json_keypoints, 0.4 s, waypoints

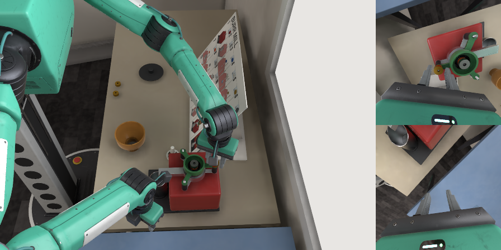R 352 -406 922, 0 -1 -100, 81 -58 0, 41. L 566 -220 930, -1 -1 -100, -91 42 0, 33. Base. Camera 457 -802 1887, 2 61 -79, 100 -3 0
{"right": {"points": [351.9, -405.5, 1041.9, 327.1, -388.9, 921.8, 376.6, -424.1, 922.0]}, "left": {"points": [566.3, -218.8, 1050.4, 541.4, -208.5, 930.4, 589.8, -230.9, 930.4]}, "base": [0.0, 0.0, 0.000]}

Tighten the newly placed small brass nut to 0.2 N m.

{"right": {"points": [351.9, -405.5, 1041.9, 327.1, -389.0, 921.7, 376.6, -424.2, 922.0]}, "left": {"points": [565.8, -219.0, 1049.6, 553.2, -212.9, 929.7, 577.0, -226.3, 929.6]}, "base": [0.0, 0.1, 0.000]}
